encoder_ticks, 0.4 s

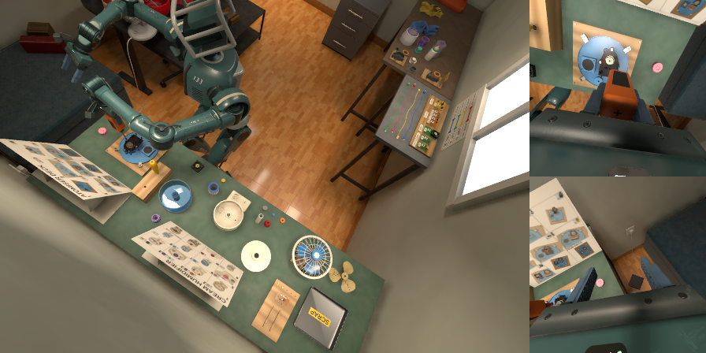R joints 92 64 -79 110 -113 66 42, 565 -274 282, 70 11 -70, 15 -99 -1, 78. L joints 98 8 -85 75 -84 97 95, 486 -18 234, 0 0 -100, 45 -89 0, 42. Torso joints 382. Base. Camera 426 801 1273, -35 -25 -91, -84 51 18
3094,2772,1147,3299,759,2797,2523,78,3160,2134,1076,2900,1094,3156,3125,42,382,0,0,2048

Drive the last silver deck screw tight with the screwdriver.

3094,2771,1146,3297,759,2797,2522,78,3154,2135,1072,2900,1092,3151,3124,32,382,0,0,2048
